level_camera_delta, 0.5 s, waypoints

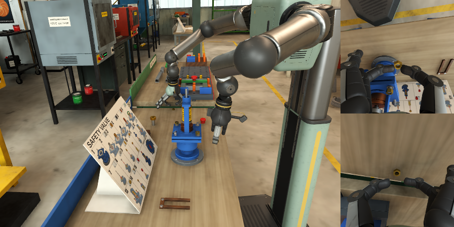R -5 624 1535, -2 99 14, -98 0 -20, 27, tips 0 -23 129, 23 102 129, 0 21 131, -23 101 131. L 162 525 907, -14 99 4, -29 0 -96, 11, tips 0 16 129, 23 -81 143, 0 -13 130, -23 -86 142. Base. Camera 1434, -2 40 91, 100 4 0

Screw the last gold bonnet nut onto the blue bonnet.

R500501501500500500501t500499500i500499501m500500500r500502498 L459449610500431499489t500495497i500503501m500508496r500505502 B500500500
